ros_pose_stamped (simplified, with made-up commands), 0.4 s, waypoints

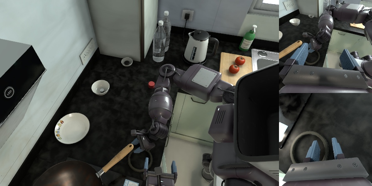R 694 53 33, 58 39 -71, 56 -83 0, 37. L 549 182 263, 20 -93 -30, -98 -19 -7, 94. Camera 538 435 1050, 19 -57 -80, -96 -29 -2
right_pose: {position: {x: 0.6945, y: 0.0527, z: 0.0327}, orientation: {x: -0.886, y: -0.268, z: -0.363, w: 0.111}}
right_gripper: {position: 0.0375}
left_pose: {position: {x: 0.5494, y: 0.1817, z: 0.2626}, orientation: {x: 0.608, y: -0.530, z: 0.474, w: 0.352}}
left_gripper: {position: 0.0940}

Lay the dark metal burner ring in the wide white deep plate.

right_pose: {position: {x: 0.6946, y: 0.0525, z: 0.0244}, orientation: {x: -0.885, y: -0.271, z: -0.363, w: 0.112}}
right_gripper: {position: 0.0005}
left_pose: {position: {x: 0.5493, y: 0.1819, z: 0.2626}, orientation: {x: 0.608, y: -0.530, z: 0.474, w: 0.353}}
